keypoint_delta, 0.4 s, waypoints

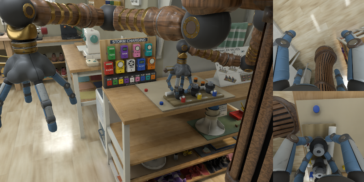R 281 547 1246, 1 100 0, 42 0 91, 67, tips 0 -41 179, 45 0 179, -1 45 179, -43 0 179. L -294 312 550, 0 100 0, -65 1 76, 195, tips 0 110 179, 110 0 179, 0 -110 179, -110 0 179. Camera 639, 0 41 91, 100 0 0

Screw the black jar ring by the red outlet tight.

R501500500569499490429501508t500495500i503500500m501502500r496500500 L500500500
